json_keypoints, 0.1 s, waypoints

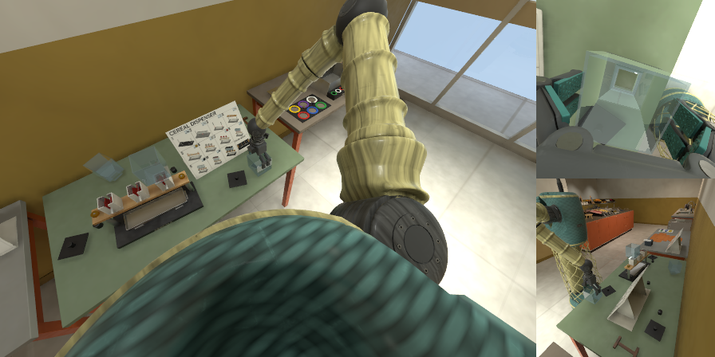R 657 -354 856, 1 -1 -100, -100 -5 -1, 112. Base. Head -34 57. Camera 108 -41 1638, 45 -30 -84, -56 -83 0
{"arm": {"points": [655.5, -353.1, 975.7, 722.4, -350.8, 856.2, 590.7, -357.9, 855.2]}, "base": [0.0, 0.0, 0.000], "head": [-0.599, 0.999]}

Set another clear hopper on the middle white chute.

{"arm": {"points": [655.5, -352.8, 976.7, 714.8, -351.3, 857.3, 599.0, -356.5, 856.0]}, "base": [0.1, 0.0, 0.001], "head": [-0.581, 0.995]}
